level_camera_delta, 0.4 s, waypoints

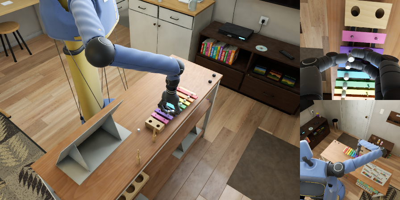R 126 1058 975, -1 100 0, -80 -1 60, 4, tips 0 -16 158, 15 11 160, -15 11 160. Base. Camera 1131, 0 70 72, 100 -1 0

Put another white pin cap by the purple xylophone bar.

R501507498499500498496t500502499i500498499m500499499 B500500500
